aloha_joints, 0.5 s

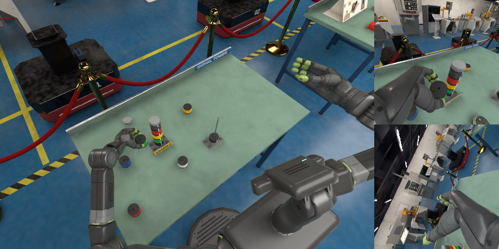R joints 49 115 27 133 -84 66 -20, 293 -266 563, 80 59 7, 59 -76 -26, 96, tips 15 -12 123, 21 106 124, 4 106 125, -13 107 122, -28 104 102. L joints 66 50 -40 92 87 -67 36, 563 196 183, -9 -63 -77, -99 14 0, 42, tips 15 -18 124, 24 -75 125, 6 -75 125, -10 -42 56, -22 -42 51. Torso joints 259. Base. Camera 78 272 970, 47 -31 -83, -54 -84 1
[1.144, 0.872, -0.705, 1.612, 1.512, -1.161, 0.629, 0.44, 0.015, -0.018, 0.124, 0.024, -0.075, 0.125, 0.006, -0.075, 0.125, -0.010, -0.042, 0.056, -0.022, -0.042, 0.051, 0.863, 2.009, 0.471, 2.317, -1.470, 1.151, -0.350, 1.00, 0.015, -0.012, 0.123, 0.021, 0.106, 0.124, 0.004, 0.106, 0.125, -0.013, 0.107, 0.122, -0.028, 0.104, 0.102, 0.259, 0.000, 0.000, 0.000]

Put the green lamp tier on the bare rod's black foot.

[1.318, 0.833, -0.794, 2.029, 1.176, -1.332, 1.407, 0.28, 0.017, -0.046, 0.117, 0.023, -0.063, 0.123, 0.006, -0.061, 0.121, -0.010, -0.043, 0.055, -0.021, -0.041, 0.051, 0.862, 2.012, 0.473, 2.313, -1.467, 1.151, -0.352, 1.00, 0.015, -0.012, 0.123, 0.021, 0.106, 0.124, 0.004, 0.106, 0.125, -0.013, 0.107, 0.122, -0.028, 0.104, 0.102, 0.258, 0.000, 0.000, 0.000]
